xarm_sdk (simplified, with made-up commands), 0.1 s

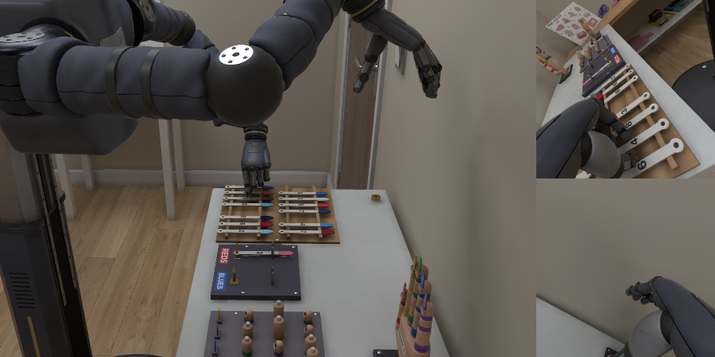R 608 -50 425, 0 0 -100, 100 0 0, 96, tips 15 -12 123, 21 106 124, 4 106 125, -13 107 122, -28 104 102. L 325 320 17, 0 -8 -100, -5 100 -8, 6, tips 15 -31 124, 15 -62 126, 7 -44 74, -10 -40 66, -21 -40 59. Camera 449 -951 699, -5 89 -45, 100 6 0
right.set_servo_cartesian([608.3, -50.1, 424.9, -179.9, 0.0, 90.0])
right.set_gripper_position(850)
right.move_thumb(15.0, -12.0, 123.1)
right.move_index(21.1, 105.6, 124.2)
right.move_middle(4.0, 106.3, 125.3)
right.move_ring(-12.5, 106.7, 121.6)
right.move_little(-28.1, 104.3, 102.2)
left.set_servo_cartesian([324.5, 319.6, 17.4, -175.3, -0.1, -177.0])
left.set_gripper_position(57)
left.move_thumb(15.2, -31.4, 124.3)
left.move_index(15.2, -62.0, 125.8)
left.move_middle(6.6, -43.8, 73.6)
left.move_ring(-9.9, -40.5, 66.0)
left.move_little(-21.3, -39.6, 59.4)

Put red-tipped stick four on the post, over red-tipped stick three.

right.set_servo_cartesian([607.9, -50.1, 425.1, -180.0, 0.0, 89.9])
left.set_servo_cartesian([324.2, 319.6, 17.4, -175.3, -0.1, -177.0])
left.set_gripper_position(45)
left.move_thumb(15.1, -33.5, 124.3)
left.move_index(15.6, -58.9, 125.8)
left.move_middle(6.6, -43.8, 73.8)
left.move_ring(-9.9, -40.5, 65.4)
left.move_little(-21.1, -39.6, 59.5)
